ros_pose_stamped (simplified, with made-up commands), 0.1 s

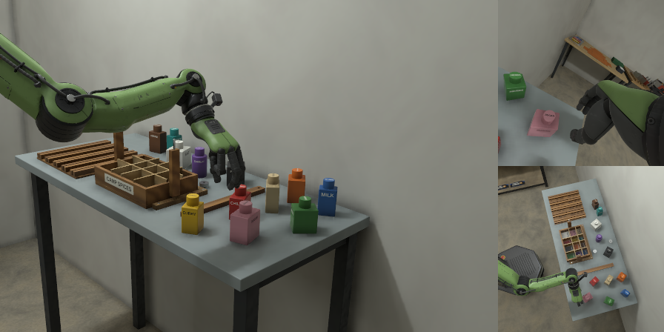R 448 -602 155, 1 -6 -100, -29 -96 6, 40, tips 15 19 124, 24 74 126, 6 74 126, -10 40 66. Base. Camera -470 -1215 557, 81 49 -32, 53 -85 4
pose: {position: {x: 0.4480, y: -0.6023, z: 0.1552}, orientation: {x: 0.989, y: -0.146, z: 0.011, w: 0.030}}
gripper: {position: 0.0404}
thumb: {thumb_x: 0.0152, thumb_y: 0.0190, thumb_z: 0.1241}
index: {index_x: 0.0237, index_y: 0.0744, index_z: 0.1256}
middle: {middle_x: 0.0061, middle_y: 0.0744, middle_z: 0.1256}
ring: {ring_x: -0.0100, ring_y: 0.0404, ring_z: 0.0659}
base: {forward: 0.0000, left: 0.0000, turn_left: 0.000}

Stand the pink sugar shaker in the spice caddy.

pose: {position: {x: 0.4593, y: -0.6085, z: 0.1610}, orientation: {x: 0.994, y: -0.107, z: 0.004, w: 0.027}}
gripper: {position: 0.0406}
thumb: {thumb_x: 0.0155, thumb_y: 0.0193, thumb_z: 0.1241}
index: {index_x: 0.0237, index_y: 0.0739, index_z: 0.1256}
middle: {middle_x: 0.0061, middle_y: 0.0739, middle_z: 0.1255}
ring: {ring_x: -0.0101, ring_y: 0.0405, ring_z: 0.0651}
